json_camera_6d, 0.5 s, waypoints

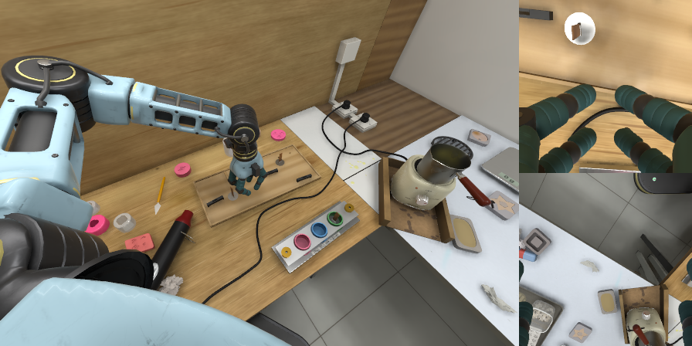R 465 141 86, 0 62 78, -90 -34 27, 112, tips 19 -66 131, 19 66 131, -19 66 131, -19 -66 131. L -32 35 630, 1 62 78, 78 -49 38, 13, tips 18 14 131, 19 -15 131, -19 -15 131, -19 15 131. Base. Head 26 51. Camera 626, 0 -62 -78
{"right": {"position": [0.465, 0.141, 0.086], "rotation": [-0.436, 0.704, -0.561, -0.900, -0.343, 0.270], "gripper": 0.112, "thumb": [0.019, -0.066, 0.131], "index": [0.019, 0.066, 0.131], "middle": [-0.019, 0.066, 0.131], "ring": [-0.019, -0.066, 0.131]}, "left": {"position": [-0.032, 0.035, 0.630], "rotation": [-0.623, -0.607, 0.494, 0.782, -0.495, 0.378], "gripper": 0.013, "thumb": [0.018, 0.014, 0.131], "index": [0.019, -0.015, 0.131], "middle": [-0.019, -0.015, 0.131], "ring": [-0.019, 0.015, 0.131]}, "base": [0.000, 0.000, 0.000], "head": [0.450, 0.899]}

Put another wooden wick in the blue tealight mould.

{"right": {"position": [0.465, 0.141, 0.086], "rotation": [-0.436, 0.704, -0.561, -0.900, -0.342, 0.271], "gripper": 0.112, "thumb": [0.019, -0.066, 0.131], "index": [0.019, 0.066, 0.131], "middle": [-0.019, 0.066, 0.131], "ring": [-0.019, -0.066, 0.131]}, "left": {"position": [-0.077, 0.038, 0.654], "rotation": [-0.632, -0.603, 0.487, 0.775, -0.494, 0.393], "gripper": 0.013, "thumb": [0.018, 0.014, 0.131], "index": [0.019, -0.015, 0.131], "middle": [-0.019, -0.014, 0.131], "ring": [-0.019, 0.014, 0.131]}, "base": [0.000, 0.000, 0.000], "head": [0.450, 0.898]}
